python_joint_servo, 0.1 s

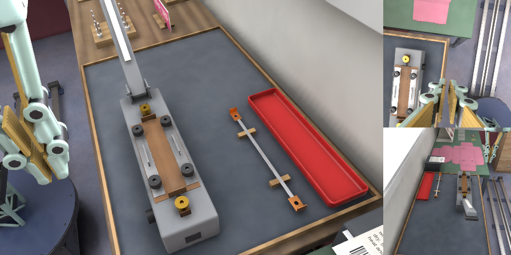R joints 51 32 115 -1 33 40, 455 -523 995, -1 0 -100, -100 0 1, 6. Torso joints 150. Camera 562 -781 1245, 16 67 -72, 94 -34 -11
arm.servo_j([0.885, 0.561, 2.008, -0.013, 0.579, 0.698])
arm.gripper.move(0.006)
torso.move(0.150)

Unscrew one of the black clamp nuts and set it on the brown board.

arm.servo_j([0.852, 0.568, 1.999, 0.004, 0.573, 1.040])
arm.gripper.move(0.008)
